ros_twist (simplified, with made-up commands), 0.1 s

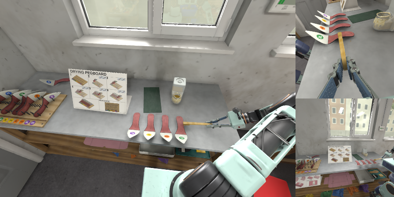R 437 -225 44, 4 81 -59, 100 2 9, 13. Base. Head 6 49. Camera -2 142 763, 66 7 -75, 10 -99 0

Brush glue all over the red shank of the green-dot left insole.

twist: {linear: {x: -0.004, y: 0.145, z: -0.005}, angular: {x: 0.00, y: 0.00, z: 0.00}}
gripper: {position: 0.009}
cmd_vel: {linear: {x: 0.000, y: 0.000}, angular: {z: 0.00}}
head: {pan: 0.00, tilt: 0.00}
